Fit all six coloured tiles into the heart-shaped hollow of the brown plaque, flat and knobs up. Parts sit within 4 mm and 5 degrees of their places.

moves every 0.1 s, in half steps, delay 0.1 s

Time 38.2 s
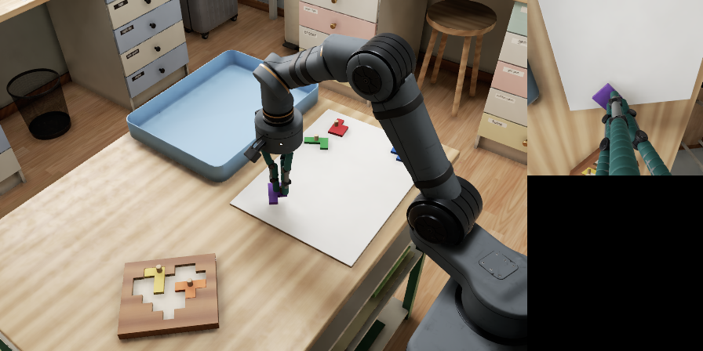C544 R500721469501600500599499511011e542623437

R431502441499428502500
R431502441499428502500
R430504439499428502500
R428504438499428502500
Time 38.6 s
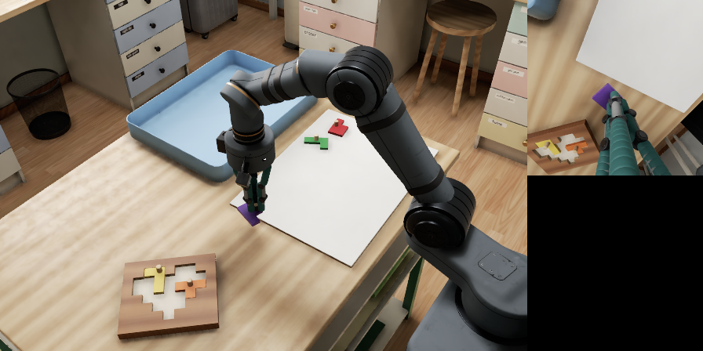C544 R484721456501600500579499561011e533625431

R425506435498428499500
R422508433500426500500
R420508432499430502500
R418508428499432502500
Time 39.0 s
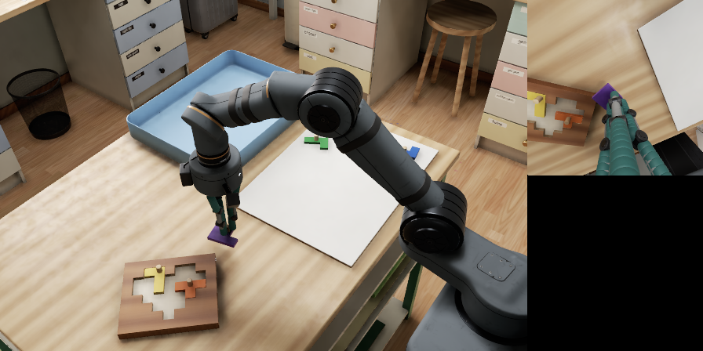C544 R468723442502600500535500594011e521631425

R426508438499442502500
R438510448499454502500
R457506463499470502500
R472504477499482502500
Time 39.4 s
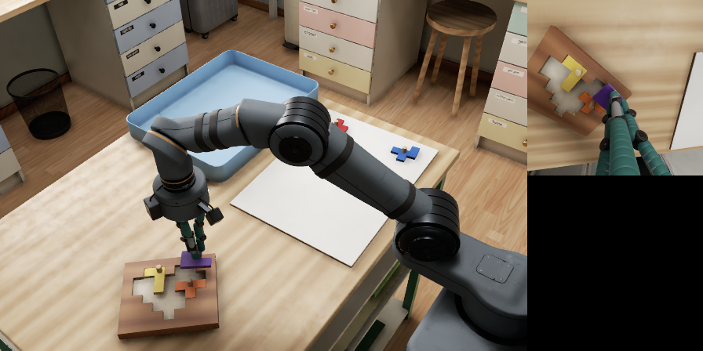C544 R453724429502600500495500600011e509638417

R485502490499492502500
hold
hold
hold
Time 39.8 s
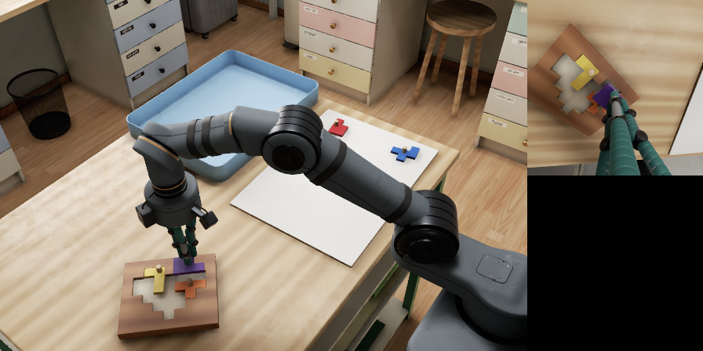C544 R450725427501600499490501599011e506641415

hold
R500502500
R500506500
R499510497
R498510499
